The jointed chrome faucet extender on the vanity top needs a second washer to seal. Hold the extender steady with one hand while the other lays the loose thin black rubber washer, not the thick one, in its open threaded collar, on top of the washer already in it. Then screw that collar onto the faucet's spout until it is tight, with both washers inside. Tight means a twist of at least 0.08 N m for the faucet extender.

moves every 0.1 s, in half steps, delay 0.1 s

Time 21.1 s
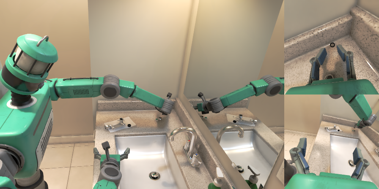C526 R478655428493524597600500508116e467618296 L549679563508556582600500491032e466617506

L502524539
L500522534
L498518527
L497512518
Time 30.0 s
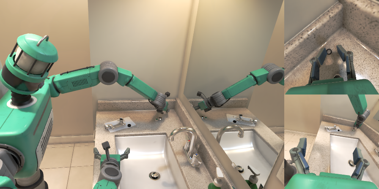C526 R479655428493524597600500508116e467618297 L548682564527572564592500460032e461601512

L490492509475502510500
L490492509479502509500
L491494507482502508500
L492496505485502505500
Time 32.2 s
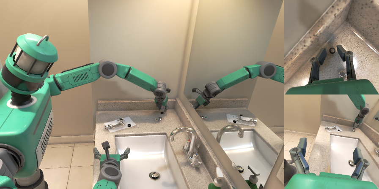C526 R478655429493524597600500508116e467618296 L546683567520588543590500457032e458602530

L499512504
L497508503
hold
L497500501
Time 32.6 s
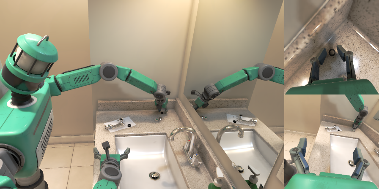C526 R478655429493524597600500508116e467618296 L547687567520588543590500457032e458605530

L497502501
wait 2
R499502519498498499460 L497500501498500499490
R500506539496496499460 L496498500498500499490
R501510558496494499460 L497498501500500500483
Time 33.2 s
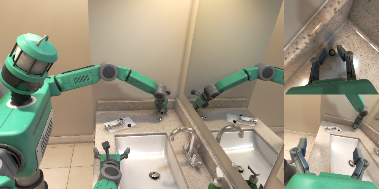C526 R478656430492524597600500508116e468618298 L547687567521588542590500457032e458606530

R501514571496494499500
R504518585494494498460
R504518596494492498460
R504522602494490500466
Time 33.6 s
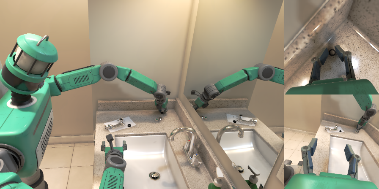C526 R479659445488528595599499513076e479618313 L547687567520588543590500457021e458605530

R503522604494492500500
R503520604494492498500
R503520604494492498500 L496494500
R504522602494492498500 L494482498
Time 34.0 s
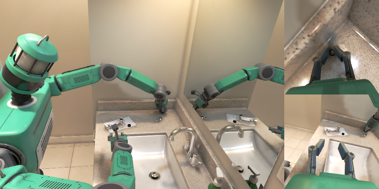C526 R480664467481532593598500520042e488617337 L547687567520588542590500457016e458605530

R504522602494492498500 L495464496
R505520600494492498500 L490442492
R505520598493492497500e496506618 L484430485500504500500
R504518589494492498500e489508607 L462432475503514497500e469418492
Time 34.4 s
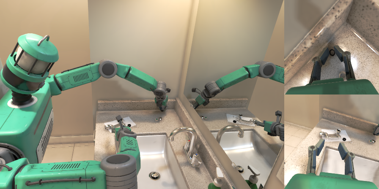C526 R481670490475536590596500527042e491617363 L546681567521588542590500457017e457600530

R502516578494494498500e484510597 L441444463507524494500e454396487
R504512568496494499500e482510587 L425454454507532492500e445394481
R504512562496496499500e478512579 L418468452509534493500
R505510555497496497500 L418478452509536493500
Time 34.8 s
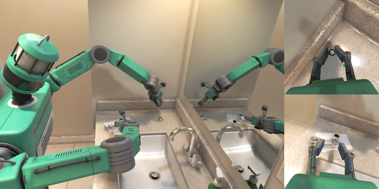C526 R482674508469540586594500534042e487618384 L536669560532585542582498443019e446577527

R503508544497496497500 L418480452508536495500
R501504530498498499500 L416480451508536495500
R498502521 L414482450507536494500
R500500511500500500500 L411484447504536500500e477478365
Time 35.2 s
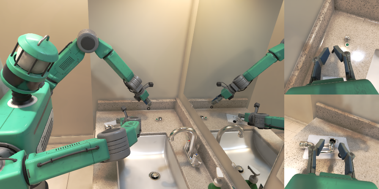C526 R482676519467543584593500537042e483620396 L518665550547580537563498423015e435560510

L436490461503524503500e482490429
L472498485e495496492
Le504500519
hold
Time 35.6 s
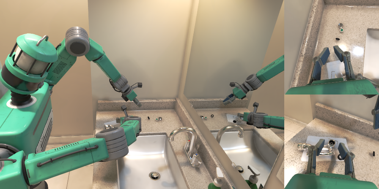C526 R482677520467542584593500537042e482621399 L505662542553579530549500413015e432557489

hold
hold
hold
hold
